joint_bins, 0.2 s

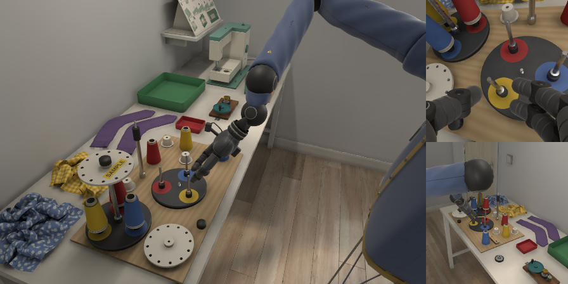R joints 104 24 -118 127 -37 -32 -110, 658 119 867, 42 47 -78, 42 -86 -29, 37, tips 0 -31 176, 15 28 178, -15 28 178. Torso joints 626. Base. Camera 223 684 1503, 45 -67 -58, -81 -58 4

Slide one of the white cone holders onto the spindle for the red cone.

129 142 125 131 132 125 108 79 128 128 128 128 128 128 128 128 128 128 128 128 128
